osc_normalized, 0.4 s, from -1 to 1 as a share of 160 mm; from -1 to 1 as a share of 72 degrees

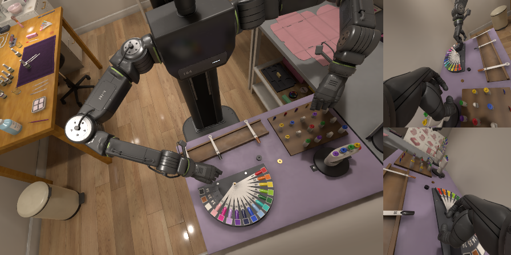R 463 -111 72, -7 20 -98, 58 80 12, 6, tips 15 25 91, 15 53 92, 5 36 62, -8 34 55, -18 33 50. L 416 282 210, 0 0 -100, -59 80 0, 7, tips 14 -25 91, 15 -53 92, 6 -36 63, -8 -34 55, -18 -33 50. Base. Camera 684 -107 809, -51 -2 -86, 30 93 -20

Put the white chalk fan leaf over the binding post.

[-0.544, -0.285, -0.044, -0.057, 0.015, 0.321, 0.84, 0.000, 0.000, 0.000, 0.000, 0.000, 0.000, 0.000, 0.000, 0.000, 0.000, 0.000, 0.000, 0.000, 0.000, 0.000, 0.000, 0.000, 0.000, 0.000, 0.000, 0.000, 0.84, 0.000, 0.000, 0.000, 0.000, 0.000, 0.000, 0.000, 0.000, 0.000, 0.000, 0.000, 0.000, 0.000, 0.000, 0.000, 0.000, 0.000, 0.000]
